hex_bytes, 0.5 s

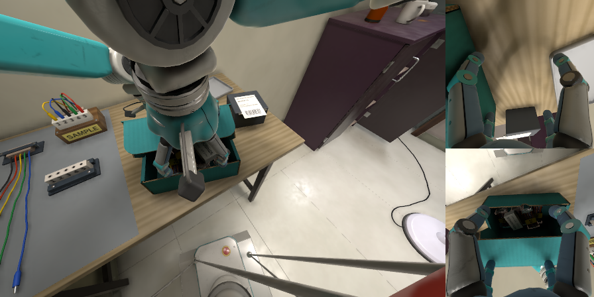R -53 202 165, -8 95 29, -83 -23 51, 123, tips 0 -64 123, 64 0 123, 0 73 121, -72 0 122. L -149 343 370, 29 93 23, -85 15 50, 126, tips 0 70 123, 73 0 122, 0 -74 121, -70 0 123. Base. Head -17 53. Camera 396, 0 80 60, 100 0 0

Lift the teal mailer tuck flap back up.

6B332472F8D9915B3214E80080080080080080080078581F86C80081D8008008008008008000008008008007DB800813800851825800800800800800800800800
